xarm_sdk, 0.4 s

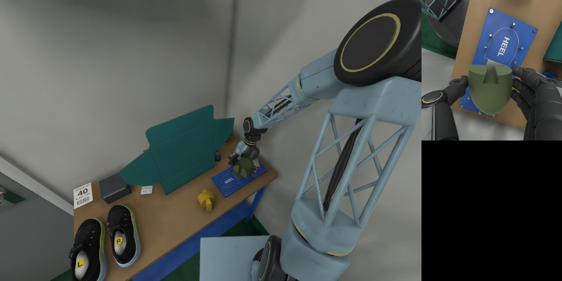R 537 11 88, -8 7 -99, 66 75 0, 89, tips 0 -59 176, 30 48 178, 0 53 178, -30 54 178. Base. Camera 22 201 811, 71 -2 -71, -2 -100 0
arm.set_servo_cartesian([537.0, 10.9, 88.3, 179.8, -6.1, 138.9])
arm.set_gripper_position(497)
arm.move_thumb(0.0, -59.3, 175.9)
arm.move_index(30.3, 47.6, 177.9)
arm.move_middle(0.0, 53.1, 178.0)
arm.move_ring(-30.3, 53.5, 178.0)
base.move(0.0, 0.0, 0.0)

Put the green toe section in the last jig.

arm.set_servo_cartesian([565.3, -30.1, 72.0, 179.9, -5.7, 122.4])
arm.set_gripper_position(416)
arm.move_thumb(0.0, -37.1, 174.4)
arm.move_index(30.3, 38.7, 177.1)
arm.move_middle(0.0, 38.0, 177.1)
arm.move_ring(-30.3, 38.5, 177.1)
